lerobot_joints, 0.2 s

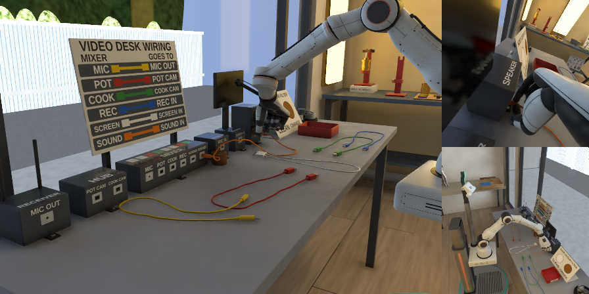R joints -7 40 84 -68 63 110, 780 -56 34, 28 0 -96, 10 -99 3, 0, tips 20 53 154, 26 77 157, 10 65 88, -14 62 79, -32 60 72. Torso joints 394. Base. Camera -112 1173 372, 65 -72 -25, -74 -67 0
{"j1.pos": -6.8, "j2.pos": 39.7, "j3.pos": 84.1, "j4.pos": -67.9, "j5.pos": 62.8, "j6.pos": 110.0, "grip.pos": 0, "thumb_x.pos": 19.7, "thumb_y.pos": 52.9, "thumb_z.pos": 154.4, "index_x.pos": 26.0, "index_y.pos": 77.3, "index_z.pos": 157.5, "middle_x.pos": 9.6, "middle_y.pos": 64.6, "middle_z.pos": 88.1, "ring_x.pos": -14.4, "ring_y.pos": 61.9, "ring_z.pos": 79.0, "little_x.pos": -31.6, "little_y.pos": 59.8, "little_z.pos": 71.7, "t1.pos": 394.1, "forward.pos": 0.0, "left.pos": 0.0, "turn_left.pos": 0.0}

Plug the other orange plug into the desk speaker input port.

{"j1.pos": -6.9, "j2.pos": 40.7, "j3.pos": 82.3, "j4.pos": -67.8, "j5.pos": 63.2, "j6.pos": 109.2, "grip.pos": 0, "thumb_x.pos": 25.3, "thumb_y.pos": 71.3, "thumb_z.pos": 145.4, "index_x.pos": 30.5, "index_y.pos": 56.8, "index_z.pos": 142.9, "middle_x.pos": 9.5, "middle_y.pos": 64.3, "middle_z.pos": 88.0, "ring_x.pos": -14.4, "ring_y.pos": 61.9, "ring_z.pos": 79.3, "little_x.pos": -30.7, "little_y.pos": 59.7, "little_z.pos": 71.8, "t1.pos": 394.0, "forward.pos": 0.1, "left.pos": 0.0, "turn_left.pos": 0.0}
